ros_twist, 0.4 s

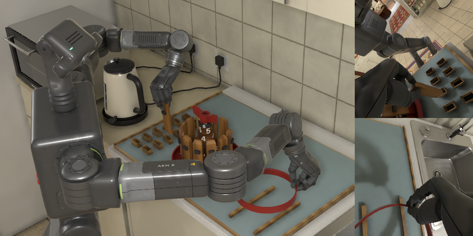R 598 -76 100, -29 8 -95, 93 -22 -30, 0, tips 15 40 124, 23 50 125, 6 52 124, -10 43 56, -22 42 51. L 301 374 163, 8 -15 -98, 88 47 0, 0, tips 15 -37 124, 16 -59 125, 7 -44 69, -9 -40 61, -20 -39 55. Base. Camera 70 -1318 1186, 13 83 -53, 98 -20 -7

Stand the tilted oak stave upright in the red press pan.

right_twist: {linear: {x: 0.000, y: 0.000, z: 0.000}, angular: {x: 0.00, y: 0.00, z: 0.00}}
right_gripper: {position: 0.000}
right_thumb: {thumb_x: 0.000, thumb_y: 0.000, thumb_z: 0.000}
right_index: {index_x: 0.000, index_y: 0.000, index_z: 0.000}
right_middle: {middle_x: 0.000, middle_y: 0.000, middle_z: 0.000}
right_ring: {ring_x: 0.000, ring_y: 0.000, ring_z: 0.000}
right_little: {little_x: 0.000, little_y: 0.000, little_z: 0.000}
left_twist: {linear: {x: 0.038, y: -0.042, z: 0.120}, angular: {x: 0.00, y: 0.00, z: 0.57}}
left_gripper: {position: 0.000}
left_thumb: {thumb_x: 0.000, thumb_y: 0.000, thumb_z: 0.000}
left_index: {index_x: 0.000, index_y: 0.000, index_z: 0.000}
left_middle: {middle_x: 0.000, middle_y: 0.000, middle_z: -0.008}
left_ring: {ring_x: -0.001, ring_y: -0.001, ring_z: -0.007}
left_little: {little_x: -0.002, little_y: 0.000, little_z: -0.005}
cmd_vel: {linear: {x: 0.000, y: 0.000}, angular: {z: 0.000}}
